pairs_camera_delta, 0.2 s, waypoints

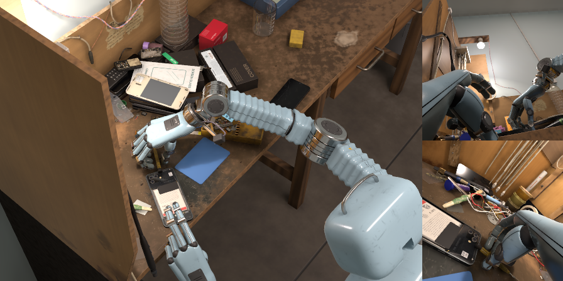R -140 54 1688, 0 62 78, -97 18 -15, 21, tips 16 70 128, 25 107 128, 7 108 127, -11 108 123, -28 111 106. L -62 209 1542, -21 -50 84, 40 75 54, 108, tips 14 -29 126, 25 -155 128, 6 -155 127, -9 -63 72, -21 -61 62. Camera 2145, 0 -61 -79

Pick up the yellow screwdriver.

R: position x=+0 y=+0 z=+0 grip=-5 thumb thumb_x=+0 thumb_y=+3 thumb_z=-1 index index_x=+0 index_y=-7 index_z=+0 middle middle_x=+0 middle_y=-7 middle_z=+0 ring ring_x=+0 ring_y=+0 ring_z=+0 little little_x=+0 little_y=-1 little_z=+0 | L: position x=+0 y=+0 z=+0 thumb thumb_x=+0 thumb_y=+0 thumb_z=+0 ring ring_x=+0 ring_y=+0 ring_z=+0 little little_x=+1 little_y=+0 little_z=+0
